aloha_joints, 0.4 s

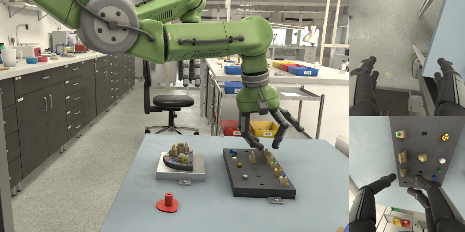R joints -18 9 34 51 157 95 -3, 587 -12 53, 21 16 -96, -97 15 -19, 18, tips 18 -29 146, 18 5 144, -18 8 146, -18 -99 132. L joints 20 -20 71 59 55 -141 125, 454 333 157, 0 0 -100, 0 -100 0, 126, tips 18 74 147, 18 -74 147, -18 -74 147, -18 74 147. Torso joints 841. Base. Camera 307 -755 298, 9 97 -24, 100 -9 2
[0.347, -0.350, 1.232, 1.034, 0.960, -2.468, 2.183, 1.00, 0.018, 0.074, 0.147, 0.018, -0.074, 0.147, -0.018, -0.074, 0.147, -0.018, 0.074, 0.147, -0.309, 0.154, 0.593, 0.890, 2.734, 1.652, -0.056, 0.14, 0.018, -0.029, 0.146, 0.018, 0.005, 0.144, -0.018, 0.008, 0.146, -0.018, -0.099, 0.132, 0.841, 0.000, 0.000, 0.000]

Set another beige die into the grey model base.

[0.347, -0.350, 1.231, 1.033, 0.960, -2.468, 2.183, 1.00, 0.018, 0.074, 0.147, 0.018, -0.074, 0.147, -0.018, -0.074, 0.147, -0.018, 0.074, 0.147, -0.309, 0.169, 0.551, 0.874, 2.763, 1.587, -0.031, 0.14, 0.018, -0.030, 0.146, 0.018, 0.004, 0.144, -0.018, 0.008, 0.146, -0.018, -0.099, 0.132, 0.841, 0.000, 0.000, 0.000]
